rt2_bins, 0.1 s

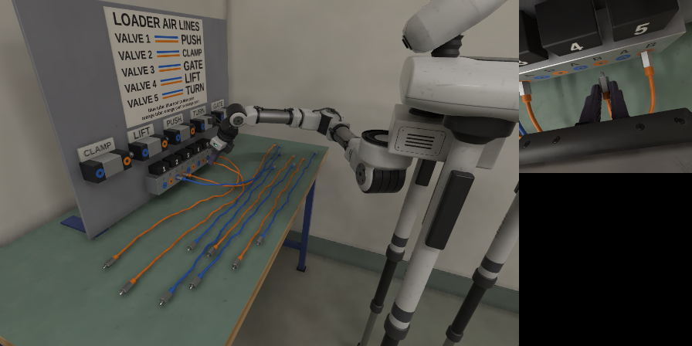R 841 -79 71, 49 1 -87, 2 -100 0, 14. Base. Camera 276 750 503, 36 -82 -44, -91 -41 2

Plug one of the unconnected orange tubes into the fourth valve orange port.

0 129 128 128 128 128 128 255 128 128 128
